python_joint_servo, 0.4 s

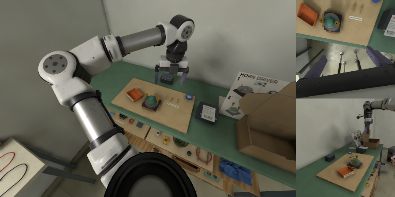R joints -49 111 73 111 66 98 -67, 660 -76 1102, 2 3 -100, 1 -100 -3, 110. Torso joints 642. Base. Camera 248 4 1432, 67 3 -74, 5 -100 0
arm.servo_j([-0.863, 1.944, 1.273, 1.929, 1.148, 1.713, -1.161])
arm.gripper.move(0.110)
torso.move(0.642)
base.move(0.000, 0.000, 0.000)

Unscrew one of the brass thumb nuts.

arm.servo_j([-0.834, 1.805, 1.284, 1.897, 1.254, 1.762, -0.389])
arm.gripper.move(0.060)
